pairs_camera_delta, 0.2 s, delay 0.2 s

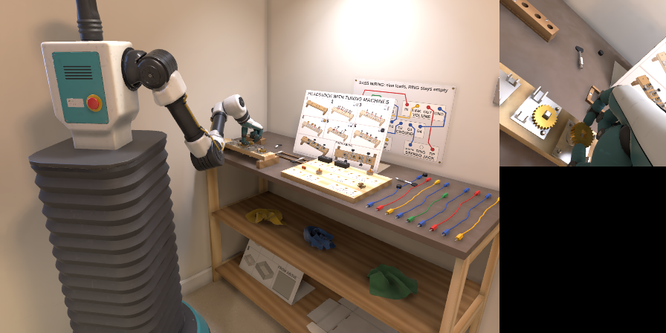R 7 -98 1540, 2 94 33, 73 -24 64, 14, tips 18 26 106, 18 67 108, 6 45 62, -10 42 56, -22 42 51. Base. Camera 510, -2 -94 -35

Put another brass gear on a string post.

position x=-1 y=+7 z=+3 rotation rx=+0.1 ry=+0.0 rz=+0.0 grip=-14 thumb thumb_x=+0 thumb_y=+3 thumb_z=-1 index index_x=+1 index_y=-5 index_z=-2 middle middle_x=+0 middle_y=+0 middle_z=+0 ring ring_x=+0 ring_y=-1 ring_z=+1 little little_x=+0 little_y=+0 little_z=+0 | base forward=+0 left=+0 turn_left=+0.0
